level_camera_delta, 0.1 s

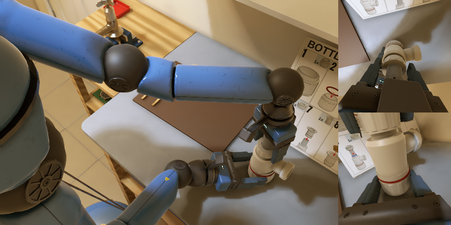R 162 854 448, 96 25 16, 16 0 -99, 67. L 179 743 450, 0 100 0, 41 0 -91, 65. Camera 884, -7 79 61, 100 9 0

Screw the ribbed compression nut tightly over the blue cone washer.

R500499500500500500491 L499501500500443500500
